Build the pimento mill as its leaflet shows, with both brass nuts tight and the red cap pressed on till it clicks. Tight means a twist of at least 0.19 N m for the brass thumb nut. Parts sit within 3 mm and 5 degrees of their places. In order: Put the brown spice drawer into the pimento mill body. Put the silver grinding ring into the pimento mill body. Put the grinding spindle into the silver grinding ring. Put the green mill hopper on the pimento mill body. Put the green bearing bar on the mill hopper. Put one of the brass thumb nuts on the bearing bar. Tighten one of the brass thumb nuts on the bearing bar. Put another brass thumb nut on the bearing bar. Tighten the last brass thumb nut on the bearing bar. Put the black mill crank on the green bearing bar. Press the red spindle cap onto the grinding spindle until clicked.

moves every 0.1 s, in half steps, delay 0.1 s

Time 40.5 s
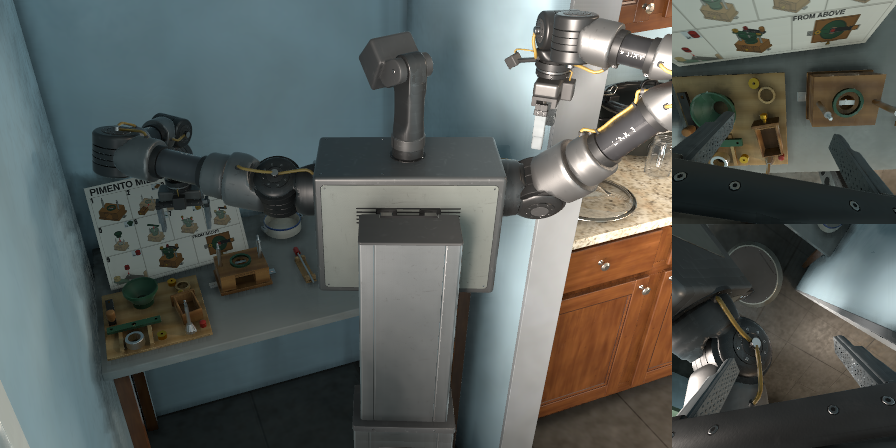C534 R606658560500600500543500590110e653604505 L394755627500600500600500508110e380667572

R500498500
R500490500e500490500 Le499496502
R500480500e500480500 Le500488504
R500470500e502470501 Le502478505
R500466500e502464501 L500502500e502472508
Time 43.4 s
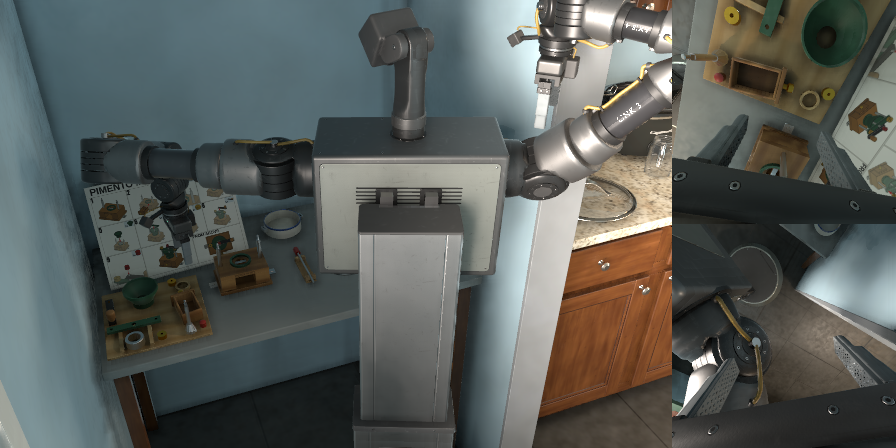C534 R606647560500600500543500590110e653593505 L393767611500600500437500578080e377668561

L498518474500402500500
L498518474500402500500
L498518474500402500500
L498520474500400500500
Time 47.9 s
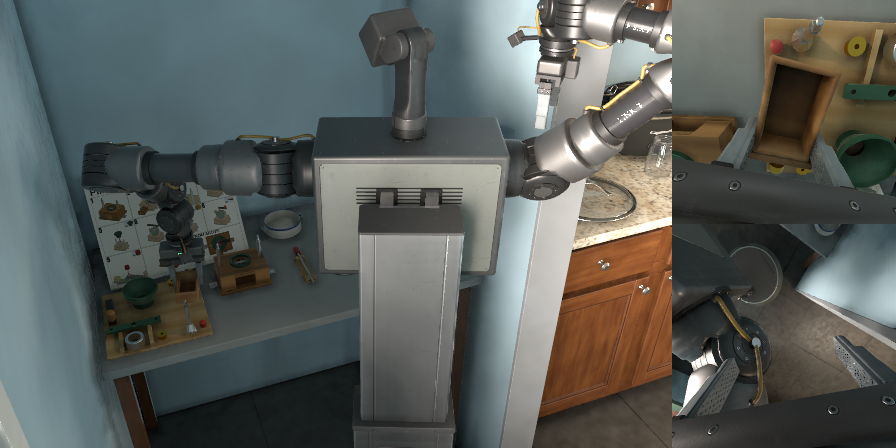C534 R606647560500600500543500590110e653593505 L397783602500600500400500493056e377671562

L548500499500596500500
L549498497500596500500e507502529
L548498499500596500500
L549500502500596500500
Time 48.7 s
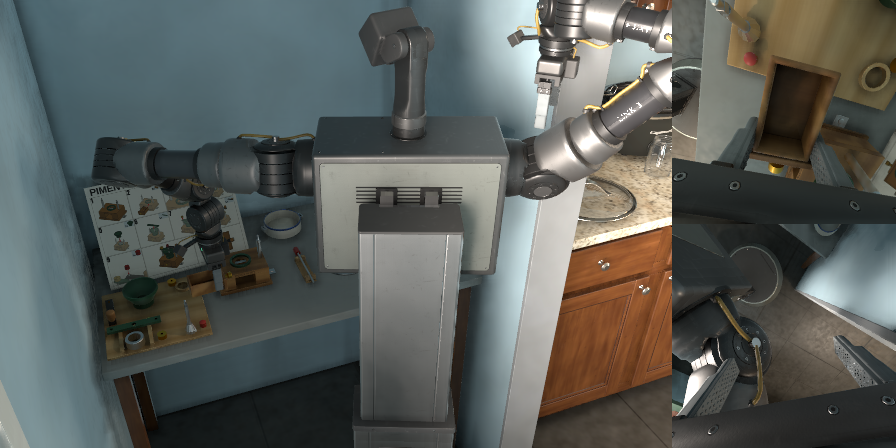C534 R606647560500600500543500590110e653593505 L418783603500600500477500597056e380674574

L548498499500596500500e515504540
L548498499500596500500
L548500499500596500500
L548500499500596500500
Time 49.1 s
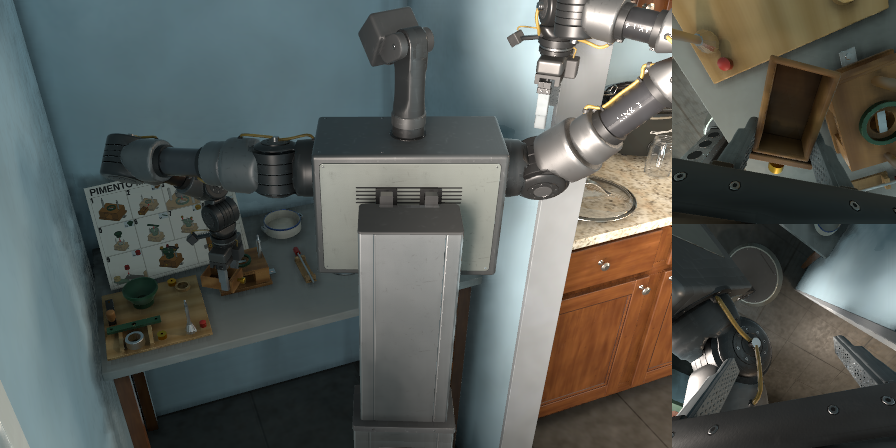C534 R606647560500600500543500590110e653593505 L427783603500600500542500591056e383676581

L547504501500596500500
L545520501500588500500
L539542499500578500500e532530547
L525566500500550500500e529538539
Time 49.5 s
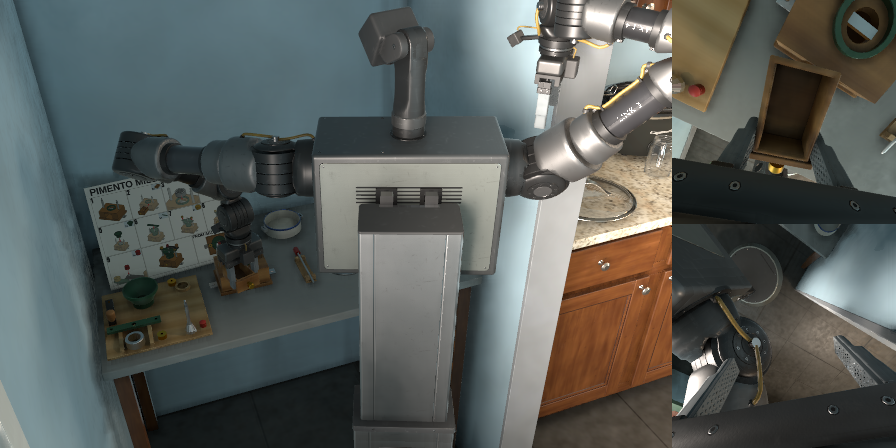C534 R606647560500600500543500590110e653593505 L435784603500600500584500554056e387679588

L509574500
L500562500
L498540499
L500518500
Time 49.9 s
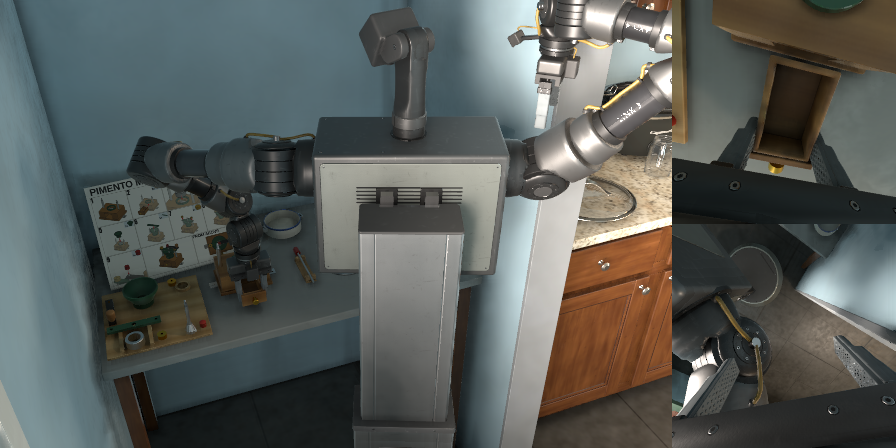C534 R606647560500600500543500590110e653593505 L438797603500600500594500535056e392686593

L501504498500500500500
hold
hold
hold
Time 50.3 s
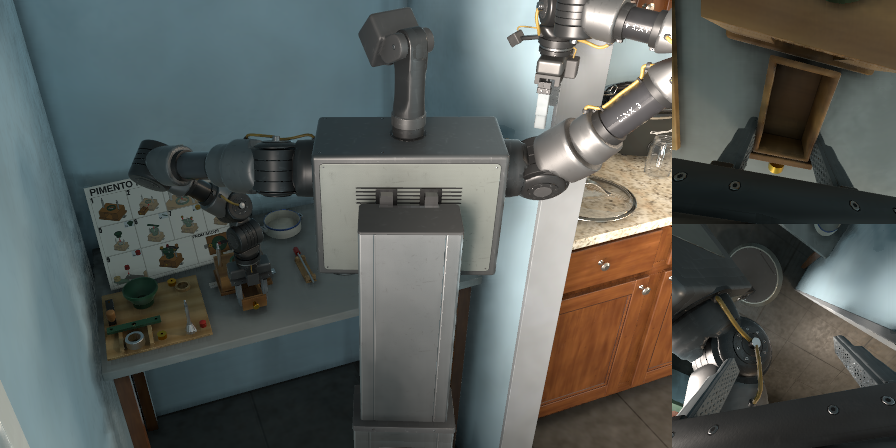C534 R606647560500600500543500590110e653593505 L438800602500600500594500535056e392688594

L498500508
L494500515500502500500
L494500519
L494500515
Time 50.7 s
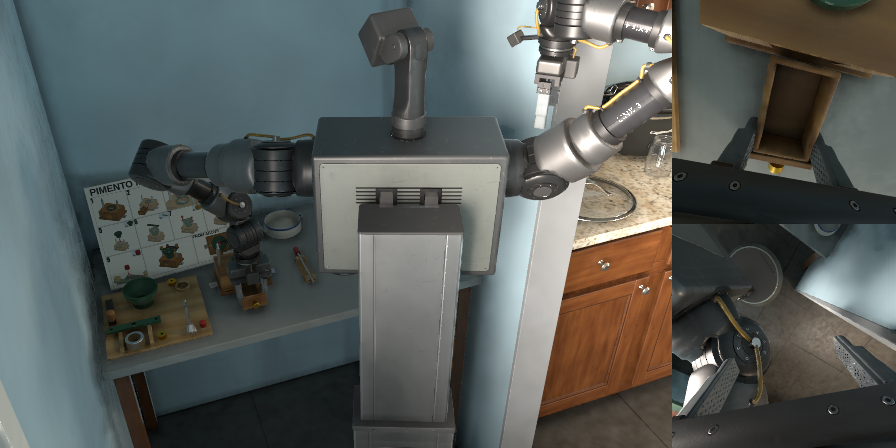C534 R606647560500600500543500590110e653593505 L438800604500600500594500534056e392688594

L497500510
hold
hold
hold
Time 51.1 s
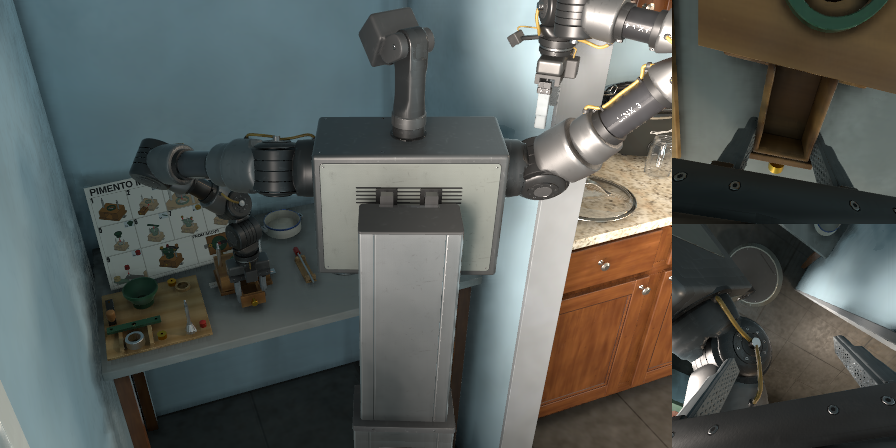C534 R606647560500600500543500590110e653593505 L437800606500600500594500534056e393687594

L495500513
L490500531
L483500548
L482500554
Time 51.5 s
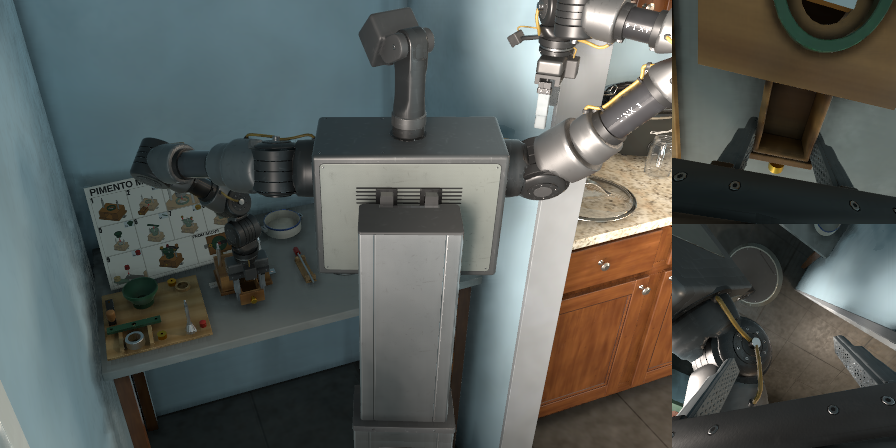C534 R606647560500600500543500590110e653593505 L435800611500600500594500534056e393687595

L482500550
L487498536
L494500519
L497500510502500501522
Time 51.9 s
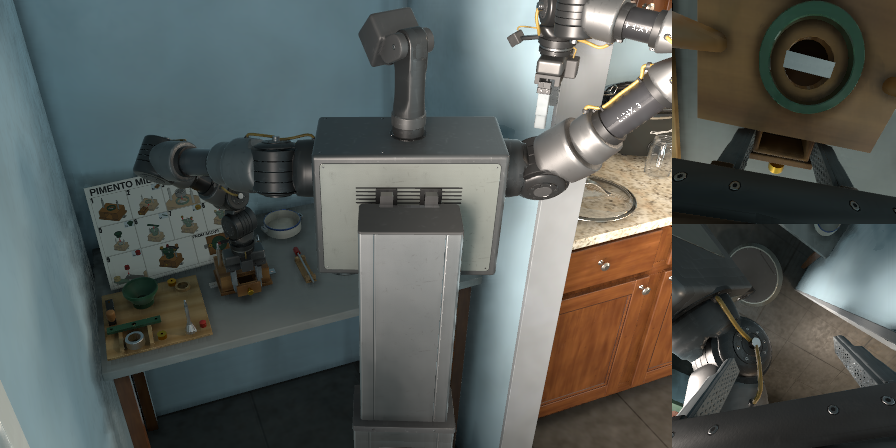C534 R606647560500600500543500590110e653593505 L433800618500600500594500534056e394686597

hold
L500500500500500500500
hold
hold
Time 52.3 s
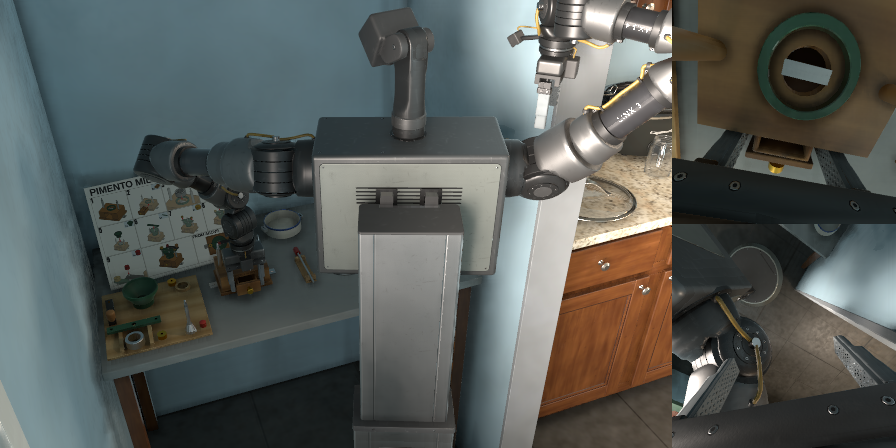C534 R606647560500600500543500590110e653593505 L432800619500600500594500534078e394686597

hold
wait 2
L503498490
L507498479e498496499
L512498465
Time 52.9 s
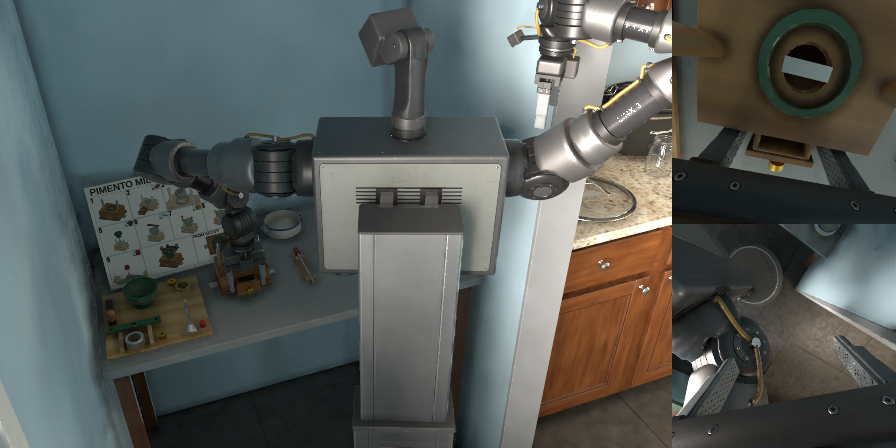C534 R606647560500600500543500590110e653593505 L433800618500600500594500534078e394686597

L513498459
L513500464
L509500475
L504500488
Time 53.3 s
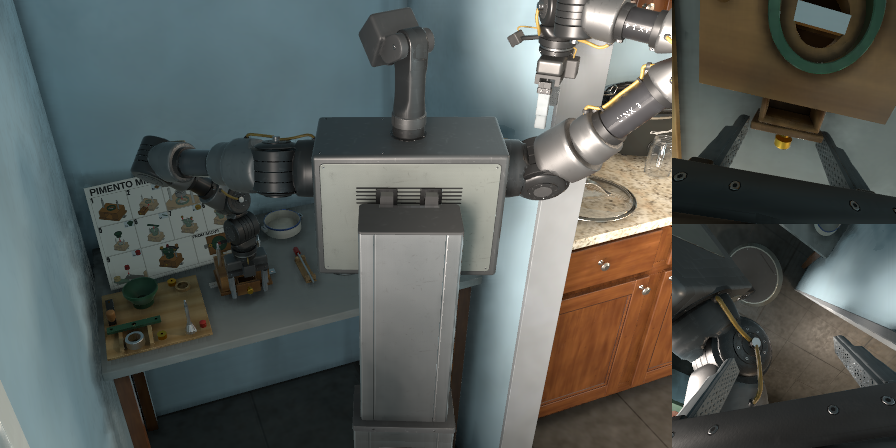C534 R606647560500600500543500590110e653593505 L435800611500600500594500534078e393686596

hold
hold
L500500500500500500460
L500500500500500500460
L501500498500500500460
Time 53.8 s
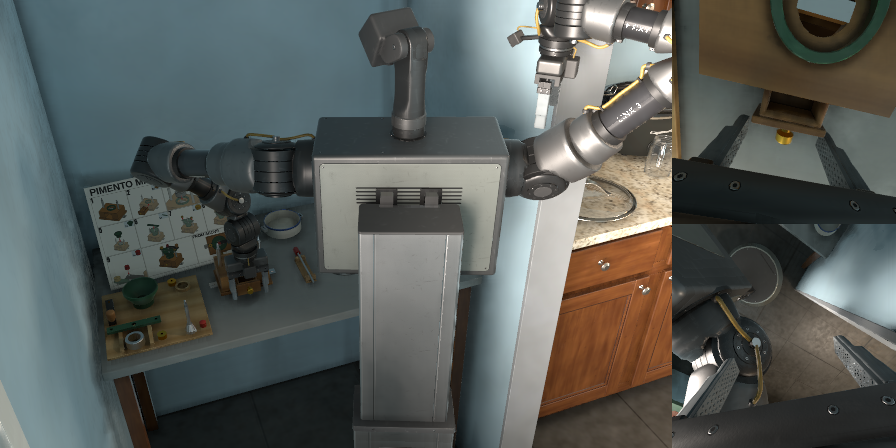C534 R606647560500600500543500590110e653593505 L435800610500600500594500534077e393686595

L500500500500500500460
hold
hold
L499500502
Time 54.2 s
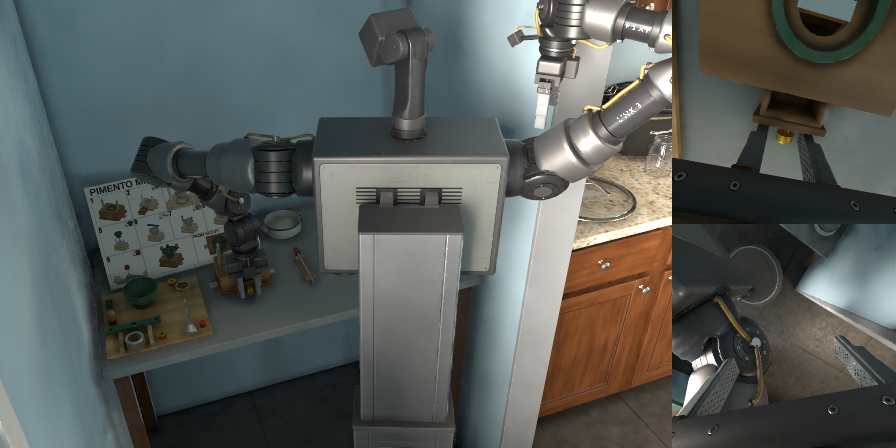C534 R606647560500600500543500590110e653593505 L435800610500600500594500534030e393686595

L495500513
L491498525
L489498533
L489500533
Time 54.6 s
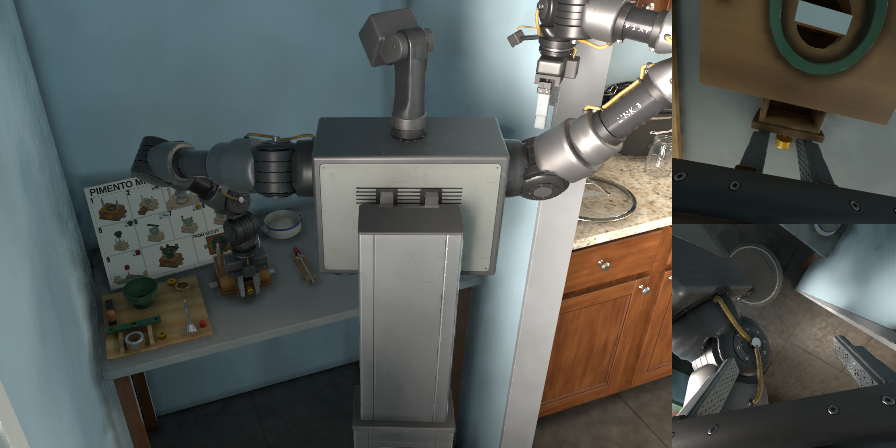C534 R606647560500600500543500590110e653593505 L435800612500600500594500534030e393686596

L492500527
L493500521
hold
hold
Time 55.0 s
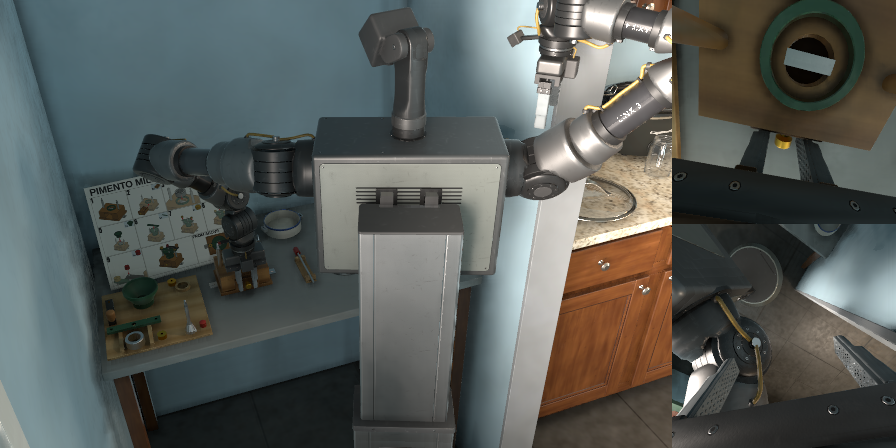C534 R606647560500600500543500590110e653593505 L433800618500600500594500534030e394686597

hold
L498500504
hold
L500492500
L501480494
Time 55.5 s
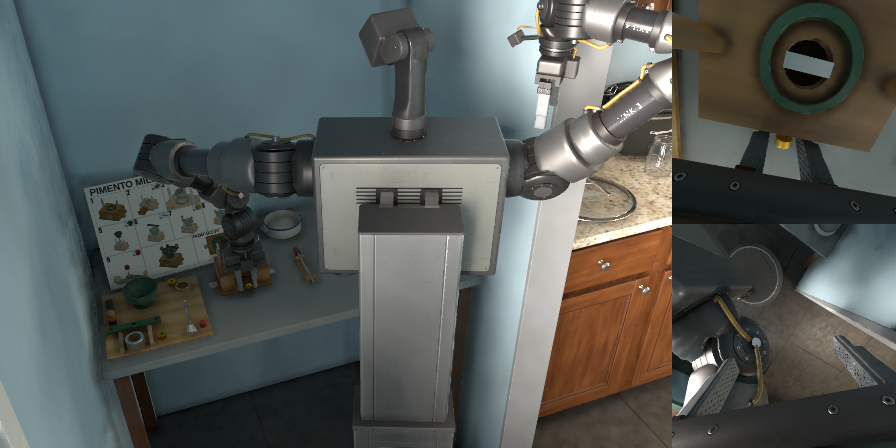C534 R606647560500600500543500590110e653593505 L433800618500600500594500534030e394686597

L499454488500502500500
L496422486500504500500
L482402479500512500500e463438459
L460396465500524500500
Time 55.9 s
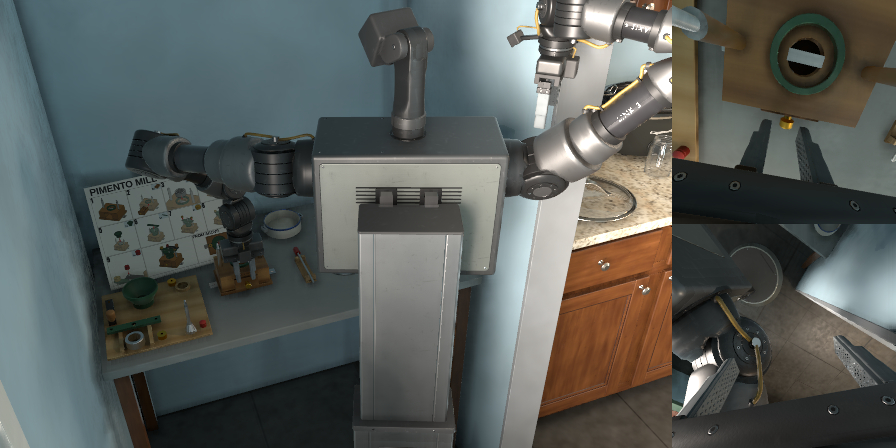C534 R606647560500600500543500590110e653593505 L432789616500600500595500532030e391681594

L433412448500540500500
L414438433498552499500
L400464423497558501536
L395484421499562502500
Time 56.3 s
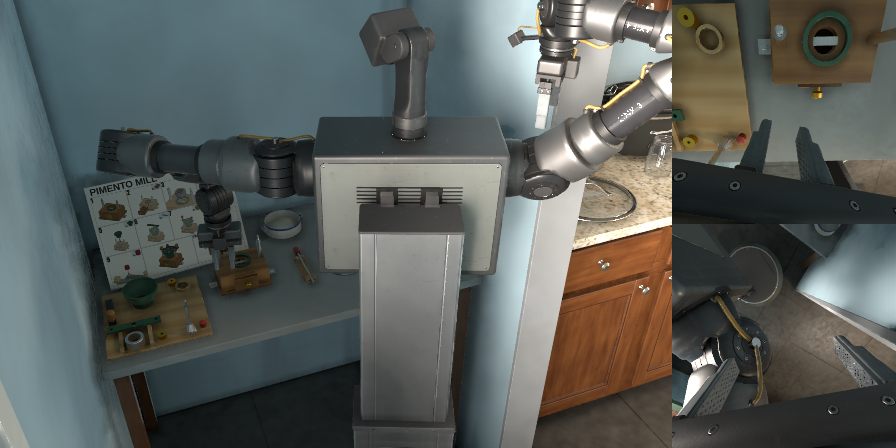C534 R606647560500600500543500590110e653593505 L416772604500600500600500499030e378670569

L396496419500562500500
L396500419500562500500
L395500421500562500500
L395500421499564502500e505494382
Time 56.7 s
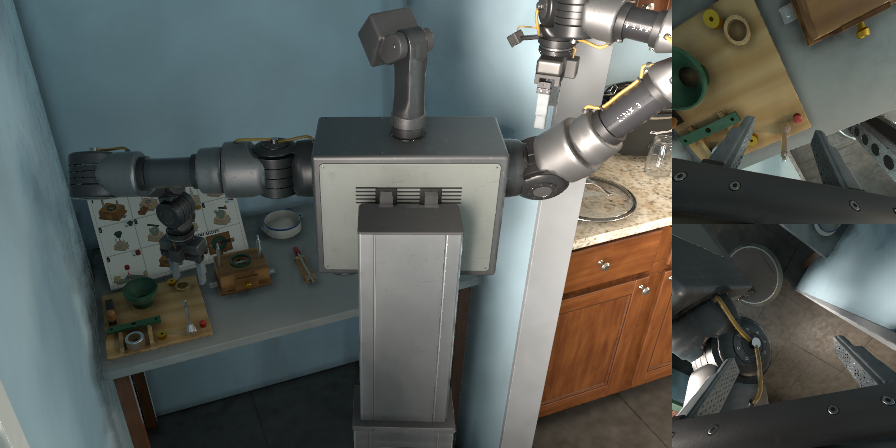C534 R606647560500600500543500590110e653593505 L398772590500600500593500463066e375668548

L397506421499564502500
L399514422500562500500
L403532427500558500500
L413556435500552500500
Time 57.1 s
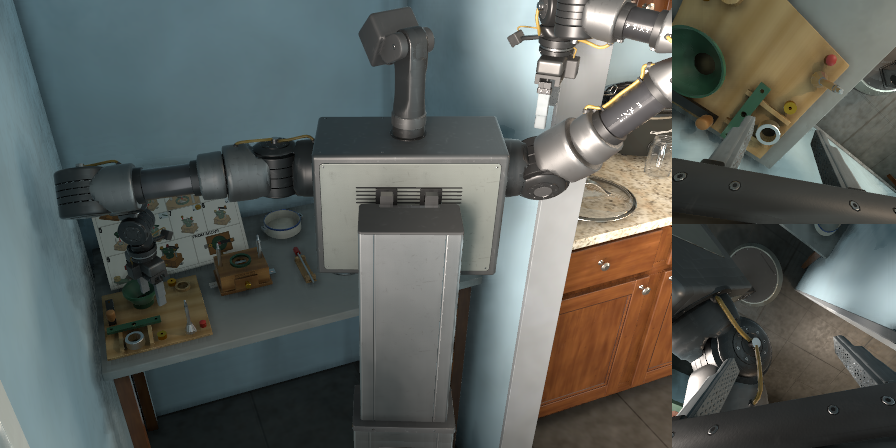C534 R606647560500600500543500590110e653593505 L378774574500600500569500428066e377667527

L434572450499542502500e495494531
L457578470499526502500e490496565
L482568488502512501500e491500570
L493550496502504501500
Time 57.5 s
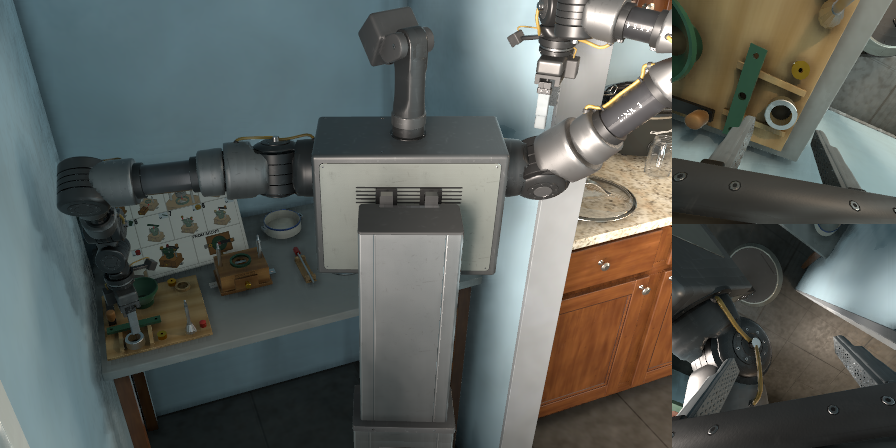C534 R606647560500600500543500590110e653593505 L366788565500600500550499413066e376665531

L499526497
hold
hold
hold
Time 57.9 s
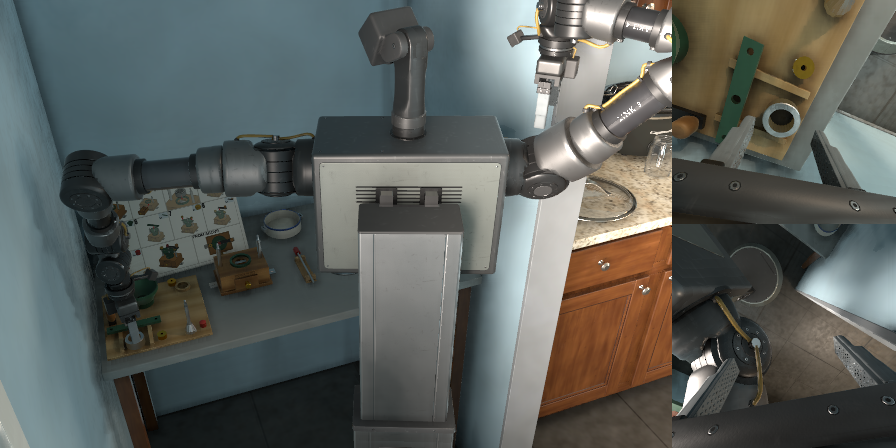C534 R606647560500600500543500590110e653593505 L366793565500600500549500413066e375667539

hold
L501500503
hold
L502500501
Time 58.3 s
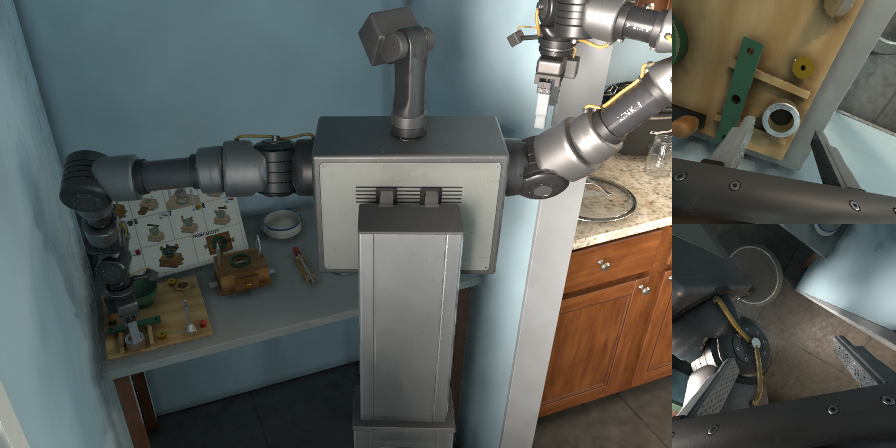C534 R606647560500600500543500590110e653593505 L366793565500600500549500413066e375667539

L502500501
hold
L501500503
hold
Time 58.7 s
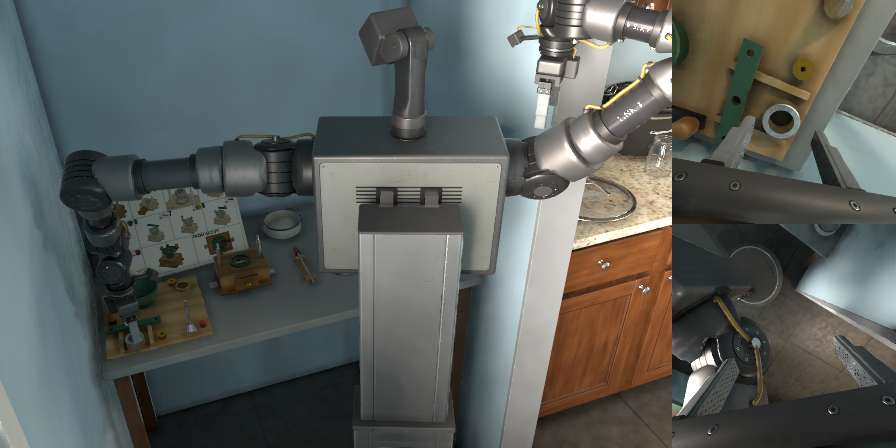C534 R606647560500600500543500590110e653593505 L366793565500600500549500413066e375667539

hold
L498516504
L499530506
L501538507
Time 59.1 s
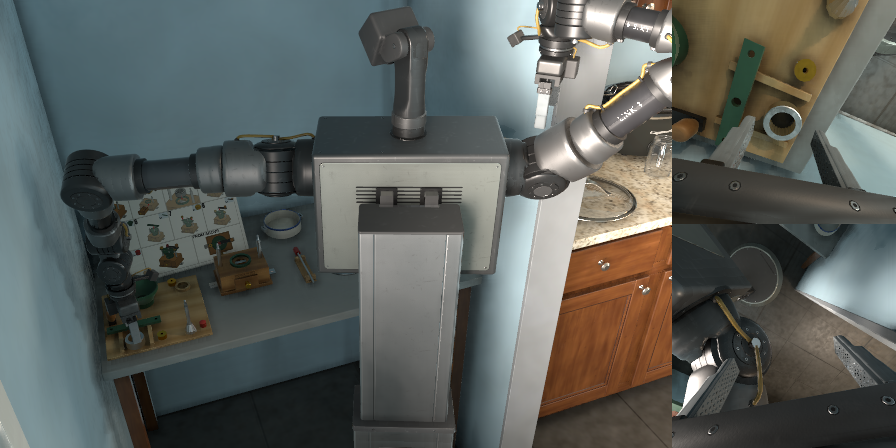C534 R606647560500600500543500590110e653593505 L366796566500600500549500413066e375668543

L500534504
L499522502
hold
hold
